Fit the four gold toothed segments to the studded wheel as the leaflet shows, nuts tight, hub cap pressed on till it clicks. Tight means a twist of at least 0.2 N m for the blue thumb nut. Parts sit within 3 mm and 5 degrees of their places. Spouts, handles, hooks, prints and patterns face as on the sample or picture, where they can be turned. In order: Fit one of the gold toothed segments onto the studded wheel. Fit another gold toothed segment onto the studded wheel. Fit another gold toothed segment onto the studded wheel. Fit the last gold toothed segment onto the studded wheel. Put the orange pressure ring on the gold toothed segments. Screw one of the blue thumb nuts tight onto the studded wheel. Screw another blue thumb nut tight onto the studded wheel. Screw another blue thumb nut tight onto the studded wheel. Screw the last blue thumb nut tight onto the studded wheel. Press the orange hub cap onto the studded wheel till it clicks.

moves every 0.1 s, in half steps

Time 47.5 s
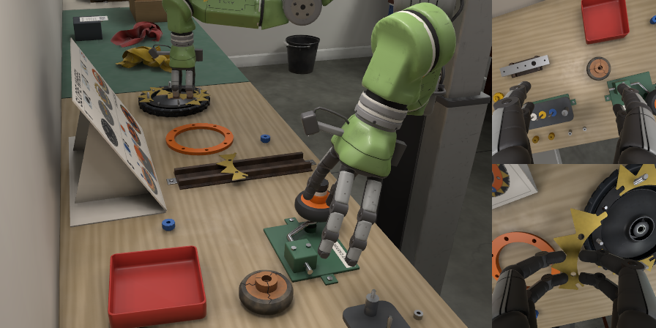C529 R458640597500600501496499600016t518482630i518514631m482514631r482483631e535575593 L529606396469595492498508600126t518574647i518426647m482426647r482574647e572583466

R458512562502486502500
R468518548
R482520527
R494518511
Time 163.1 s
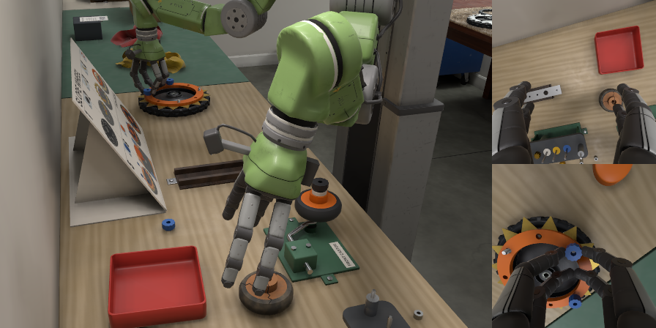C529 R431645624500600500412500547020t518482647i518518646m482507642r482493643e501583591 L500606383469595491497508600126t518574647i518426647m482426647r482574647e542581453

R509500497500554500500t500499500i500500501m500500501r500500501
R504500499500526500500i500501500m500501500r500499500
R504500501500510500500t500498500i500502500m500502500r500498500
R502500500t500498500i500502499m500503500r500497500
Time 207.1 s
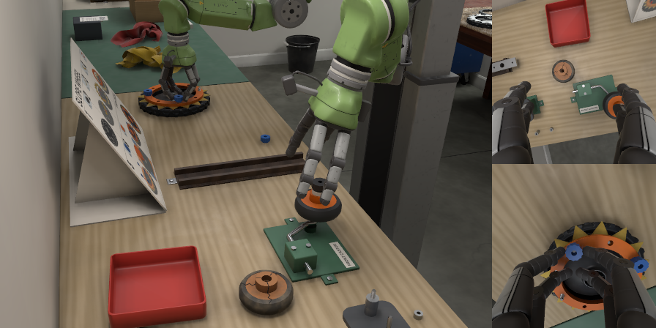C529 R454645611500600500403500523025t518480647i518521647m482511644r482489644e531584624 L525606430469595491497508600126t518574647i518426647m482426647r482574647e567581500

Rt500496499i500505499m500510501r500491501
Ri500503499m500510502r500490502
Ri500501500m500509502r500491502
R498498502500484500500m500506502r500494502
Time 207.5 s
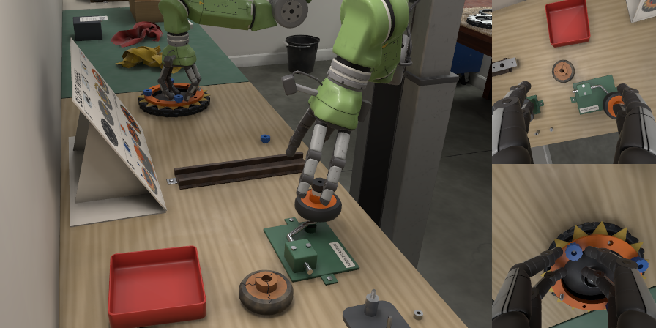C529 R454645611500600500402500522032t518476646i518524646m482520646r482479646e531584624 L525606430469595491497508600126t518574647i518426647m482426647r482574647e567581500

R491498503500446500500
R488500502500414500500
R488500500500400500500r500499500
R486500498500398500500m500501500
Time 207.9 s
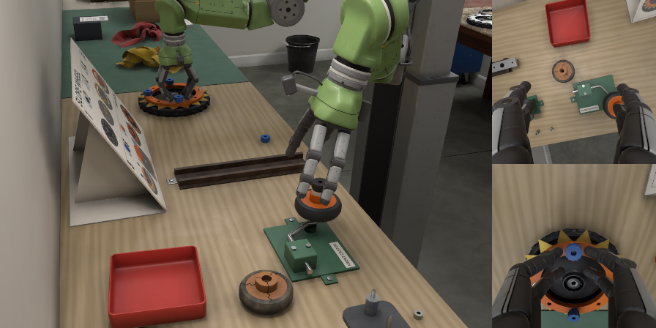C529 R451645611500600501409500459031t518476646i518523647m482523647r482477647e528583623 L525606430469595491497508600126t518574647i518426647m482426647r482574647e567581500

R487498494500398500500
R491500490500400500500
R494500489498400500500
R494498489500398500500
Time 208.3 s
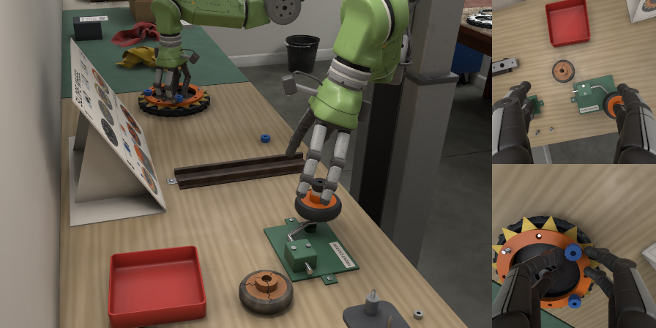C529 R449645609500600500462500408031t518476646i518523647m482523647r482477647e526582622 L525606430469595491497508600126t518574647i518426647m482426647r482574647e567581500

R496498487500398500500
R500498486500400500500e495486495
R504500487500398500500
R508500487500398500500
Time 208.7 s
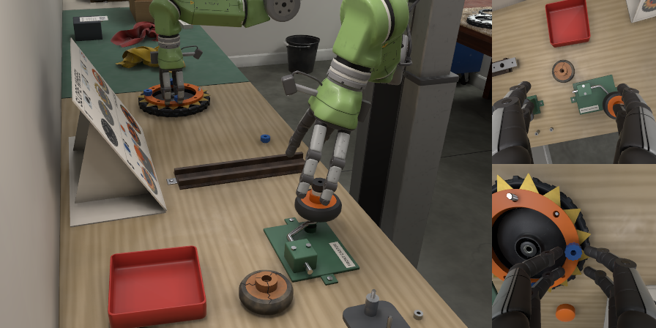C529 R449645605500600500537500407031t518476646i518523647m482523647r482477646e525580621 L525606430469595491497508600126t518574647i518426647m482426647r482574647e567581500

R510498489500398500500
R512500490500398500500
R513500492500400500500
R515498494500400500500
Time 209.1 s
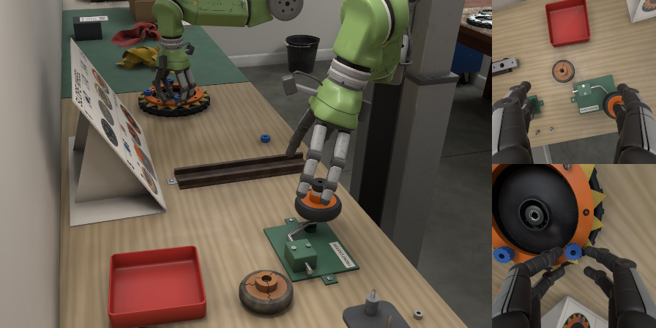C529 R452645603500600501591500458031t518476646i518523647m482523647r482477646e526579621 L525606430469595491497508600126t518574647i518426647m482426647r482574647e567581500

R514498498500398500500
R516500501500398498500
R516500503500400498500
R517500507500400500500
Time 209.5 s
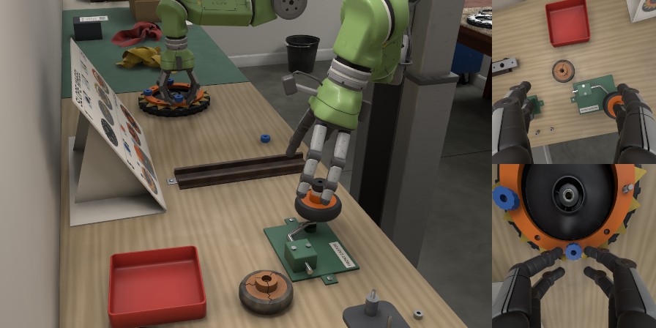C529 R455645603500600501595499532031t518476646i518523647m482523647r482477646e529578621 L525606430469595491497508600126t518574647i518426647m482426647r482574647e567581500

R515498509498398500500
R514498513498398500500
R512500514500398500500
R510500516500398500500
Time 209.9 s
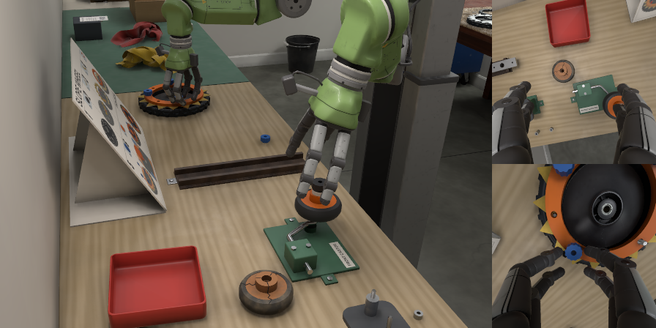C529 R457645605500600500546500589031t518476646i518523647m482523647r482477646e532577622 L525606430469595491497508600126t518574647i518426647m482426647r482574647e567581500

R506500515500400500500
R503500517500398500500t500504500i500495500m500496500r500504500
R501498518500398500500i500494500m500495500r500505500
R499498516500414500500t500504500m500495500
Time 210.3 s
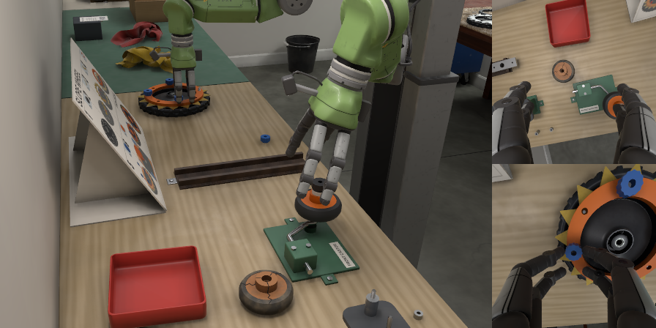C529 R458645608500600500473500596024t518479646i518520647m482520647r482480647e533576623 L525606430469595491497508600126t518574647i518426647m482426647r482574647e567581500

R501500508500454500500t500504500i500496500m500495500r500505500
Rt500504500i500499499
Rt500507497i500487495m500490496r500510496
Rt500515493i500474488m500478489r500522489
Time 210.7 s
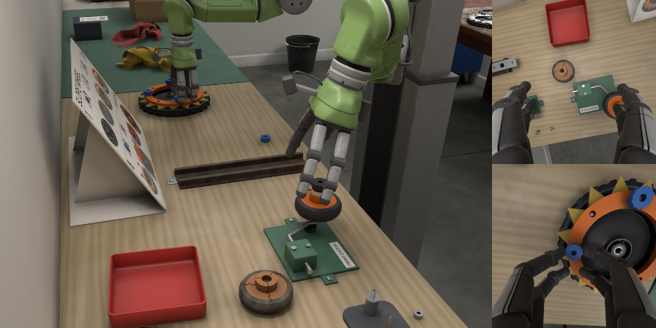C529 R458645609500600500461500592021t518482646i518519647m482513645r482487645e533575623 L525606430469595491497508600126t518574647i518426647m482426647r482574647e567581500

R500500500500516500500t500522489i500465481m500470483r500529483
R503498492500558500500i500465481m500477487r500523487
R502498486500592500500t500523489i500464481m500479489r500520489
R500498486500606500500m500480489
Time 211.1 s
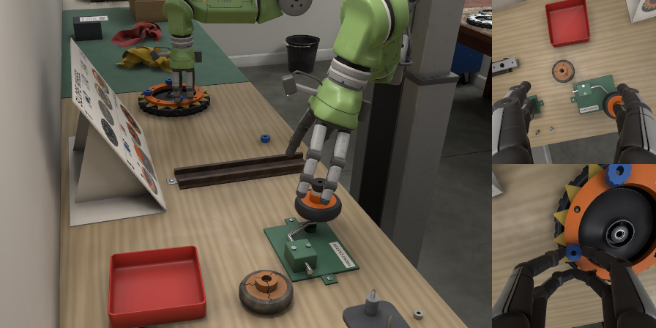C529 R458645607500600501509499600019t518482645i518517646m482505641r482495641e533576623 L525606430469595491497508600126t518574647i518426647m482426647r482574647e567581500

R496498485500608502500r500520489
R494498487500608502500i500465482
R492498488500608502500
R488498490500608500500t501522490i500467483m500482490r500519490
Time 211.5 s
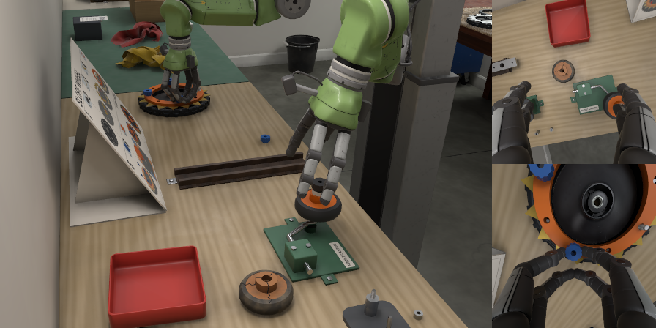C529 R456645604500600501578500562019t518483645i518517646m482505641r482495641e531578622 L525606430469595491497508600126t518574647i518426647m482426647r482574647e567581500

R487498494500608500500t501521491r500518491
R486498498500606502500t500520491i500468484m500483491r500517491
R484498499500606502500t500520492i500469485m500484492r500516492
R483498503500608500500t500519492i500470486m500485492r500515492
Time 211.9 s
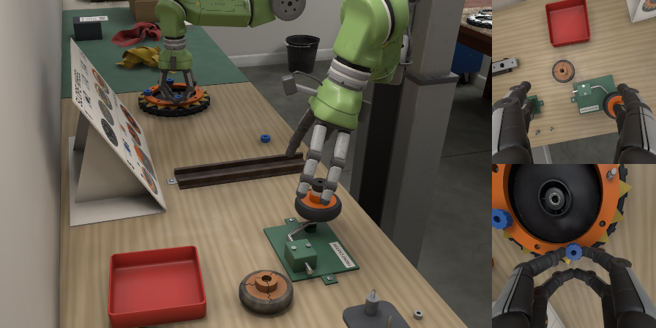C529 R453645603500600501599500487019t518482646i518517646m482505642r482495642e528579621 L525606430469595491497508600126t518574647i518426647m482426647r482574647e567581500

R485498508500608500500t500518492i500471486m500486492
R486498510500608502500t500517493i500472487m500487493r500513493
R488498512500608502500t500516493i500473488m500488494r500512494
R491498515500608500500t500516494i500474489m500489495r500511495
